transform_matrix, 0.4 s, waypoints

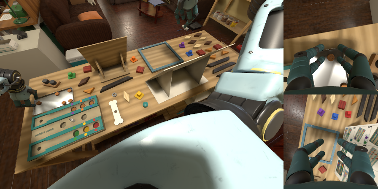R 544 -531 292, 6 -34 -94, -98 -17 0, 32, tips 19 -24 131, 19 24 131, -19 24 131, -19 -24 131. L 628 442 46, 10 40 -91, 97 -25 0, 31, tips 19 24 131, 19 -24 131, -19 -24 131, -19 24 131. Base. Camera 113 -31 558, 42 -23 -88, -47 -88 0
right matrix: 0.162 -0.985 0.063 0.544 -0.925 -0.174 -0.339 -0.531 0.344 -0.003 -0.939 0.292; gripper: 0.032; thumb: 0.019 -0.024 0.131; index: 0.019 0.024 0.131; middle: -0.019 0.024 0.131; ring: -0.019 -0.024 0.131
left matrix: 0.232 0.967 0.104 0.628 0.880 -0.254 0.402 0.442 0.416 -0.001 -0.910 0.046; gripper: 0.031; thumb: 0.019 0.024 0.131; index: 0.019 -0.024 0.131; middle: -0.019 -0.024 0.131; ring: -0.019 0.024 0.131
base: 0.000 0.000 0.000

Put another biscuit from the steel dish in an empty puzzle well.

right matrix: 0.162 -0.985 0.063 0.544 -0.925 -0.174 -0.337 -0.531 0.343 -0.003 -0.939 0.292; gripper: 0.033; thumb: 0.019 -0.025 0.131
left matrix: 0.236 0.966 0.106 0.630 0.876 -0.259 0.407 0.442 0.421 -0.003 -0.907 0.025; index: 0.019 -0.024 0.130; ring: -0.019 0.025 0.131
